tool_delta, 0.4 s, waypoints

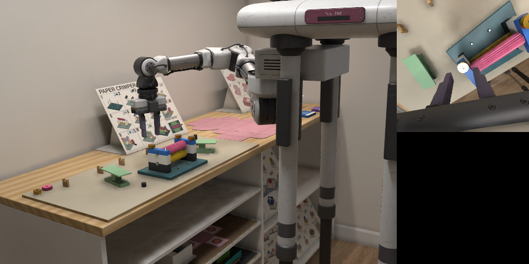R -178 365 1531, 0 100 0, 86 0 51, 38. Base. Camera 1381, -1 23 97, 100 4 0

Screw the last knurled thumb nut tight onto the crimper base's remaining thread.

R500500500500500500500 B514532499
